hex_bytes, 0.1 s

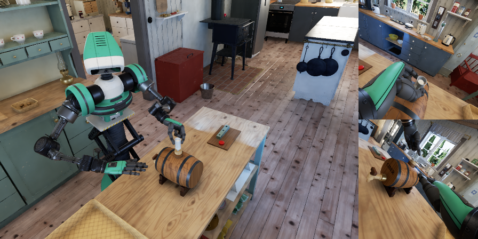R -271 857 803, 48 88 4, 88 -48 6, 28, tips 55 104 74, 27 141 100, 5 153 102, -18 145 97, -40 123 85. L -35 733 907, 6 59 -81, -100 -1 -8, 13, tips 15 -28 124, 15 -67 125, 7 -45 63, -10 -43 56, -22 -42 51. Base. Camera 1809, -2 55 83, 100 4 0

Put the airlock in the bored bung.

800800800800800800B488008008008008008008008008008008008008008008007D9802820800800800FFF800800800800800800800800800800800800800800800800800800
